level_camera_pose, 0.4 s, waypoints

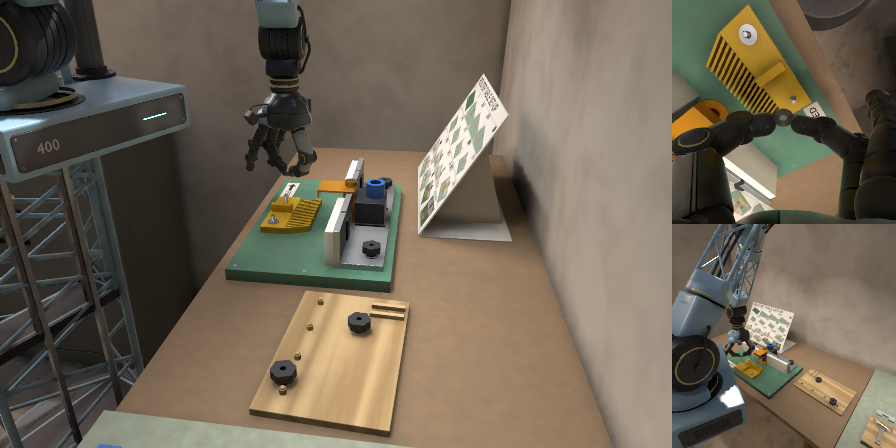R -107 405 1096, -1 100 0, -69 -1 73, 16, tips 0 -21 158, 30 100 174, 0 18 161, -30 100 174. Base. Camera 518, 0 44 90, 100 1 0
R473601524499600500431499573016t500500500i500500500m500500500r500500500 B500500500

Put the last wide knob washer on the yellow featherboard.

R473613530500600500423500563001t500504498m500494497
